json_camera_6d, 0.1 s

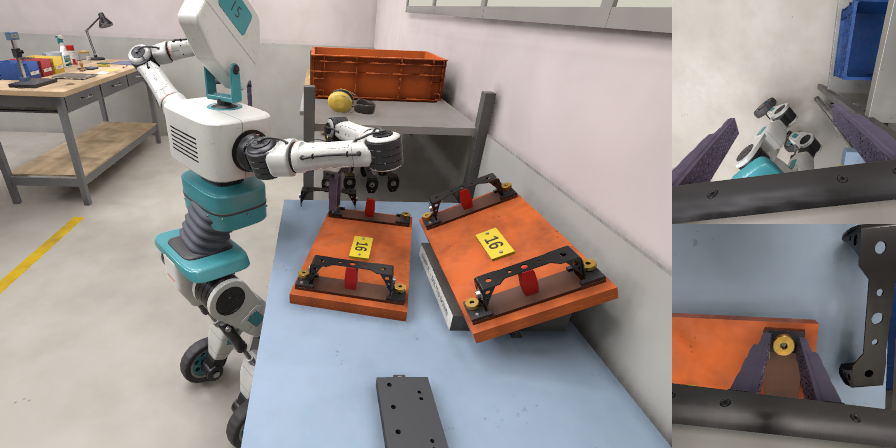R -5 -66 1352, -4 88 47, 28 -44 85, 35. L -406 -425 1574, -4 88 47, 98 -7 21, 128. Base. Camera 1497, 4 -88 -47
{"right": {"position": [-0.005, -0.066, 1.352], "rotation": [-0.958, -0.169, 0.231, 0.284, -0.443, 0.851], "gripper": 0.035}, "left": {"position": [-0.406, -0.425, 1.574], "rotation": [-0.213, -0.471, 0.856, 0.976, -0.067, 0.207], "gripper": 0.128}, "base": [0.000, 0.000, 0.000]}

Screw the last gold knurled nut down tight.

{"right": {"position": [-0.004, -0.066, 1.352], "rotation": [-0.983, 0.051, -0.179, -0.182, -0.471, 0.863], "gripper": 0.035}, "left": {"position": [-0.406, -0.425, 1.574], "rotation": [-0.213, -0.472, 0.856, 0.976, -0.067, 0.207], "gripper": 0.128}, "base": [0.000, 0.000, 0.000]}
